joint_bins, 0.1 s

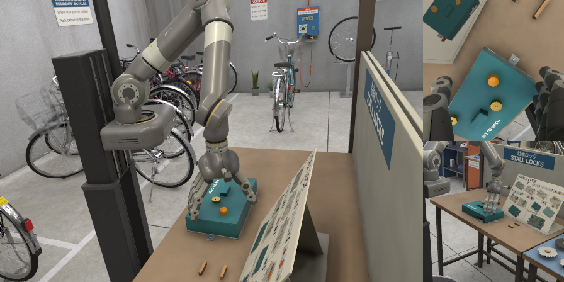R joints -12 47 -59 128 50 52 56, 378 -260 90, 0 1 -100, -95 -30 0, 152, tips 0 -90 177, 30 91 178, 0 90 178, -30 91 178. Torso joints 852. Base. Camera 490 -1008 599, -15 91 -38, 99 12 -10

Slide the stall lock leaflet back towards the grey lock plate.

123 123 121 129 119 132 132 251 128 134 128 128 121 128 128 120 128 128 121 129 128 128 128 128
